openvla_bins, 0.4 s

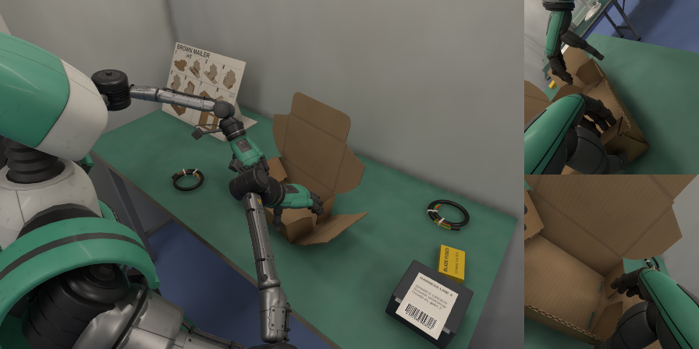R 82 107 801, 15 74 66, 83 -45 32, 93, tips 16 -7 124, 21 101 126, 4 101 126, -12 103 122, -28 101 104. L -39 23 948, 13 77 62, -53 -47 70, 41, tips 16 -21 125, 20 -78 125, 4 -77 125, -13 -71 122, -28 -74 109. Base. Camera 668, -5 -77 -63

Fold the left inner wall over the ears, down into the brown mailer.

128 126 126 128 128 128 255 128 125 126 128 135 125 128 134 125 128 133 126 128 132 125 128 128 128 128 128 128 71 128 131 129 128 127 129 128 128 128 128 129 128 128 128 128 128 128 128
